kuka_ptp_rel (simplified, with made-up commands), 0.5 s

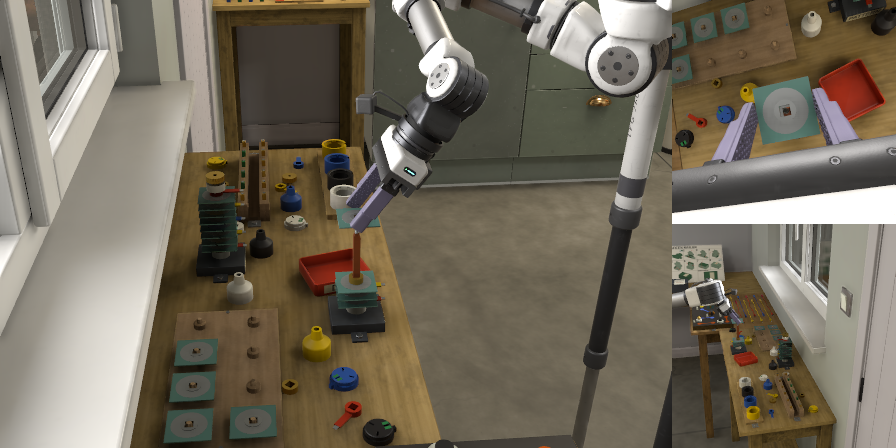R joints 36 108 -94 132 -115 81 103, 677 176 185, 58 -1 -81, -1 -100 0, 57. Torso joints 665. Base. Camera 795 1219 737, -7 -87 -48, -100 8 0

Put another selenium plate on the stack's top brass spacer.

PTP_REL {A1 -1.06, A2 -2.13, A3 -3.84, A4 -0.04, A5 -4.20, A6 -0.84, A7 1.27}
GRIP(47.1)
